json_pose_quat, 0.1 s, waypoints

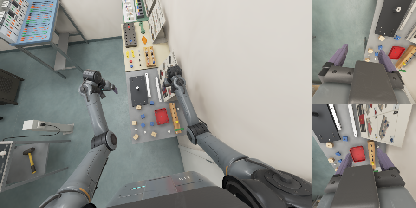R 565 -176 1160, 4 -1 -100, 4 -100 1, 78. L 580 275 1197, 0 0 -100, 0 -100 0, 94. Base. Head -10 72. Camera 211 -9 1890, 31 -5 -95, -17 -99 0
{"right": {"position": [0.565, -0.176, 1.160], "rotation": [0.003, 1.000, 0.018, 0.018], "gripper": 0.078}, "left": {"position": [0.580, 0.275, 1.197], "rotation": [0.000, 1.000, 0.000, 0.000], "gripper": 0.094}, "base": [0.000, 0.000, 0.000], "head": [-0.168, 1.252]}

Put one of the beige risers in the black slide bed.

{"right": {"position": [0.534, -0.158, 1.169], "rotation": [0.006, 0.996, 0.061, 0.062], "gripper": 0.056}, "left": {"position": [0.579, 0.275, 1.196]}, "head": [-0.168, 1.288]}
